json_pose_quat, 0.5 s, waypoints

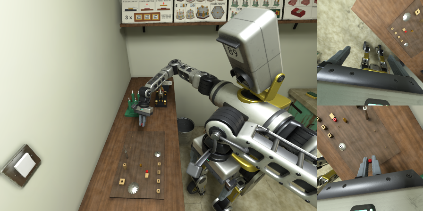R 383 -387 141, 28 22 -94, 60 -80 -1, 12. L 379 140 378, 0 0 -100, 0 -100 0, 110. Base. Camera 596 275 809, -36 -71 -61, -88 47 -3
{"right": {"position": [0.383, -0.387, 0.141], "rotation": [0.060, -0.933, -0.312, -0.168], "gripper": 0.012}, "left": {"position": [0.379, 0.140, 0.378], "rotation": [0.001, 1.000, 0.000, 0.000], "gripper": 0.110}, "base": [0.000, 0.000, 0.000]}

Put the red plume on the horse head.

{"right": {"position": [0.273, -0.544, 0.185], "rotation": [0.056, -0.934, -0.313, -0.166], "gripper": 0.008}}
